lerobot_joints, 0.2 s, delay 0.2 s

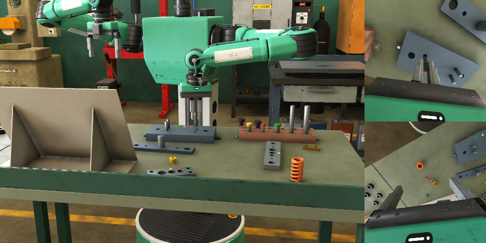R joints 112 38 -88 112 -68 98 -104, 483 -132 307, 0 0 -100, 0 100 0, 110. L joints 95 56 -101 128 87 -82 -78, 449 230 91, 1 0 -100, 50 -87 0, 10. Torso joints 634. Base. Camera 1781 804 474, -87 -41 -27, -42 91 -2
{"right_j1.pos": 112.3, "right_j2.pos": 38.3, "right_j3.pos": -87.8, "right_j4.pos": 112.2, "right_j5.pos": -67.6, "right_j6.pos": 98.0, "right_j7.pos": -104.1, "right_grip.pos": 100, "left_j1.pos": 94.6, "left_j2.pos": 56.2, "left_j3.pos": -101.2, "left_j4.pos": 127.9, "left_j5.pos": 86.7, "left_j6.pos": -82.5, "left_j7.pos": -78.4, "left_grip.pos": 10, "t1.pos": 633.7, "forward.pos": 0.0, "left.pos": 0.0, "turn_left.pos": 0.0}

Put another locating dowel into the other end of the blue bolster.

{"right_j1.pos": 112.3, "right_j2.pos": 38.3, "right_j3.pos": -87.8, "right_j4.pos": 112.2, "right_j5.pos": -67.6, "right_j6.pos": 98.0, "right_j7.pos": -104.1, "right_grip.pos": 100, "left_j1.pos": 94.1, "left_j2.pos": 56.3, "left_j3.pos": -101.5, "left_j4.pos": 128.1, "left_j5.pos": 86.1, "left_j6.pos": -82.1, "left_j7.pos": -78.4, "left_grip.pos": 0, "t1.pos": 633.6, "forward.pos": 0.0, "left.pos": 0.0, "turn_left.pos": 0.0}
